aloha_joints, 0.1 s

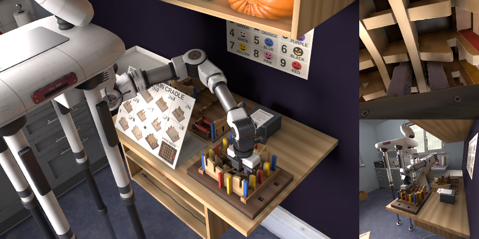R joints 26 98 102 95 83 78 -116, 403 -511 51, 0 0 -100, -7 -100 0, 20. Torso joints 677. Base. Camera -325 -1027 1034, 52 59 -62, 68 -72 -11
[0.451, 1.704, 1.778, 1.665, 1.455, 1.353, -2.021, 0.19, 0.677, 0.000, 0.000, 0.000]

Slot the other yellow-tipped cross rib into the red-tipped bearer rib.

[0.443, 1.743, 1.739, 1.669, 1.414, 1.388, -2.016, 0.19, 0.677, 0.000, 0.000, 0.000]
